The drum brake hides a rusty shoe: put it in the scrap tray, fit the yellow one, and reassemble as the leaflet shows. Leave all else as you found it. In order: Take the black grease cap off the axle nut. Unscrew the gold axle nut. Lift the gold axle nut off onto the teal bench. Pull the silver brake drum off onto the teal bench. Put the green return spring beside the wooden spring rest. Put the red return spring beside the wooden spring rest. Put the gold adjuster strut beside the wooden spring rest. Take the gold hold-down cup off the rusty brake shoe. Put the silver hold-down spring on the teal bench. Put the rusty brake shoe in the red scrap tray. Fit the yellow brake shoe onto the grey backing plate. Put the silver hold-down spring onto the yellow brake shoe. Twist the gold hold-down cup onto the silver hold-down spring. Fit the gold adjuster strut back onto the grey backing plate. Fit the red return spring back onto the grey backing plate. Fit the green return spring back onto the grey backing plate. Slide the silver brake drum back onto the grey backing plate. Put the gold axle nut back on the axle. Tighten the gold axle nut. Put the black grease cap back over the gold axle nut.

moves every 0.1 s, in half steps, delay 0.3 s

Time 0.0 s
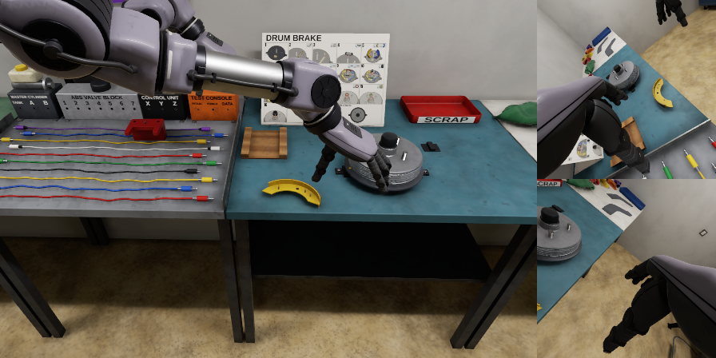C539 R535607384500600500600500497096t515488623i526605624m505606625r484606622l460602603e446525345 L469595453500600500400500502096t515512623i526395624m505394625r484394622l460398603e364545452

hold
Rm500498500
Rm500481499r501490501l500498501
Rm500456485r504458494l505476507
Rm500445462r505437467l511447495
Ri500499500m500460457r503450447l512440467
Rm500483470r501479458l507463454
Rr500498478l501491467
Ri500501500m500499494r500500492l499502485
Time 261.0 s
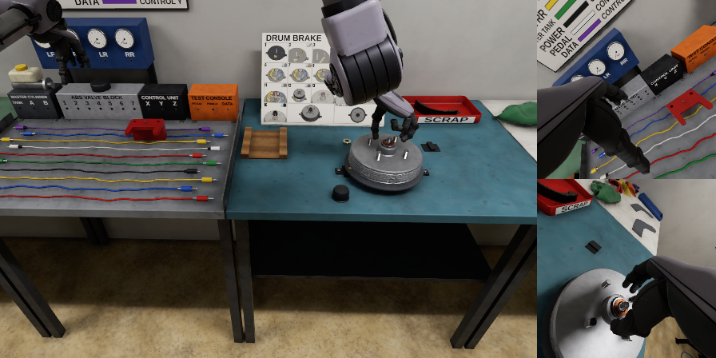C539 R578628455499600492600501496057t515511624i524583625m505582625r489540566l473538559e535553384 L366594483500600500498500400096t515512623i526395624m505394625r484394622l460398603e361552377

Ri500501501m500499500
Rt500495501i501506502m500490497
Rt500487501i501514501m500471480
Rt500481499i502518499m500465462
Rt500483498i501514498m500475460
hold
Rm500497490
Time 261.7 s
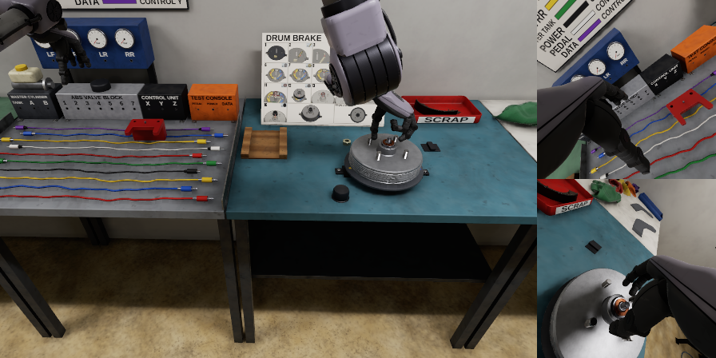C539 R578628455499600492600501496059t515505625i524591627m505568619r489540566l473538559e535553384 L366593483500600500498500400096t515512623i526395624m505394625r484394622l460398603e361552377

Rm500499494
Rm500501495
R500484500t500507501i500497501
R498458501t500511501i499493501
R490460517501480502500t500513501i499490501
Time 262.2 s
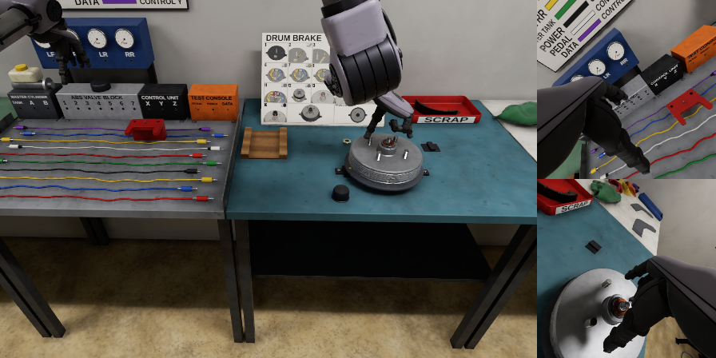C539 R578628455499600492600501496070t515488623i526604625m505543578r489540566l473538559e535553384 L366593483500600500498500400096t515512623i526395624m505394625r484394622l460398603e361552377

R475492549503444500500t500511500i499490500
R462522572504420499500t500511500i499491499
R458536580506412501500t500511500i499491500
R460538580507410502500t500511500i499490500
R459540581507408502500t500511500i499490500
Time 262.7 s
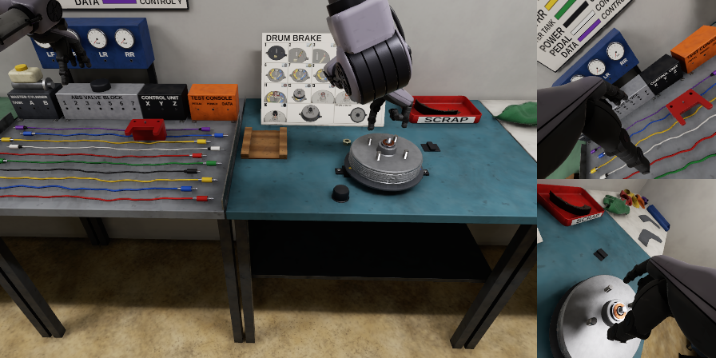C539 R575623460500600493599501515051t515502624i525593626m505544574r489540566l473538559e536552382 L366594483500600500498500400096t515512623i526395624m505394625r484394622l460398603e361552377

R459544579505412504500t500509500i499489500
R461550577505416504500t500502500i499495500
R470550563505430504500t502523495i498476494m500500498r500501498l500500499
R477546545504448505500t500498500i500498500m500499500r500501500l500500501
R487532525502470503500t499497501i500502501m500500501l500500501
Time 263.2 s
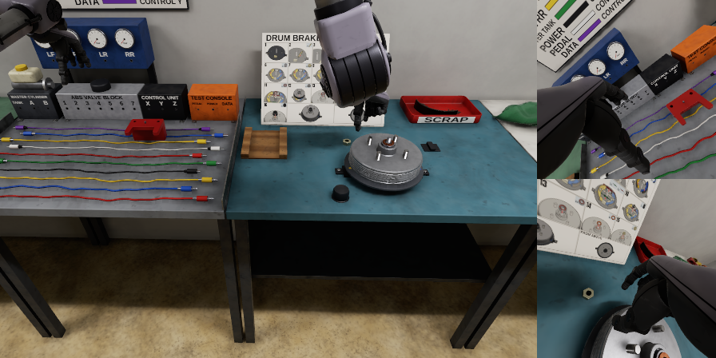C539 R564633481502600497557501582027t515519624i523577626m505544574r489540566l473538559e532556388 L366593482500600500498500400096t515512623i526395624m505394625r484394622l460398603e361552377

R496514511t499491502m500500501r500500501
hold
hold
hold
R500522500500510500500
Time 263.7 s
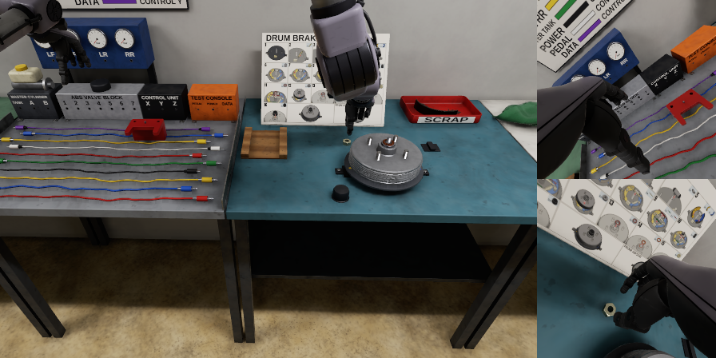C539 R559643492500600500520500598020t515522625i523571626m505544574r489541566l473538560e531558400 L366593483500600500498500400096t515512623i526395624m505394625r484394622l460398603e361552377

R500542497500520500500
R496550498
R500544500500506497500
R503532500
R500520500500500500500
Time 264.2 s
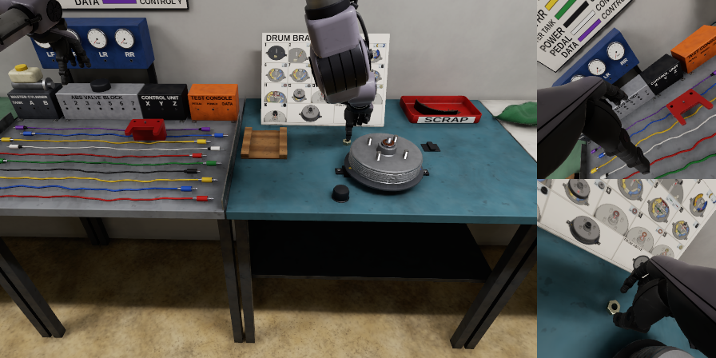C539 R559649491499600500528500596021t515521625i523571626m505544574r489541566l473538560e528559403 L366593483500600500498500400096t515512623i526395624m505394625r484394622l460398603e361552377

R500508500
hold
hold
Rt500503500i500497500
Rt500507500i499494500
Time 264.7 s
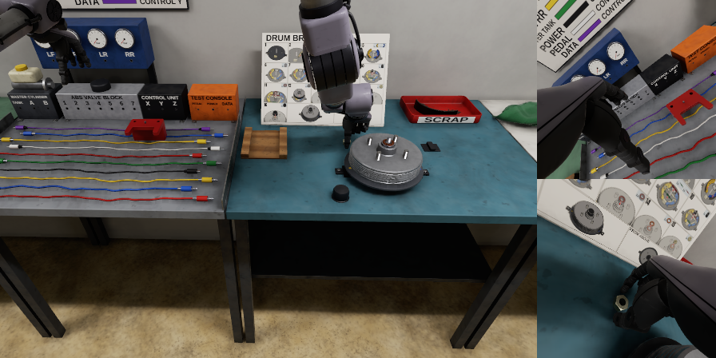C539 R559655492500600500529500596021t515521625i523571626m505544574r489541566l473538560e526560408 L366593483500600500498500400096t515512623i526395624m505394625r484394622l460398603e361552377

Ri499491500
Rt500506500
Rt500505500i499494500
Rt501503499i500495499
Rt501509497i499489496m500500498r500500498l500500498
Rt502516495i499484494m500500497r500500497
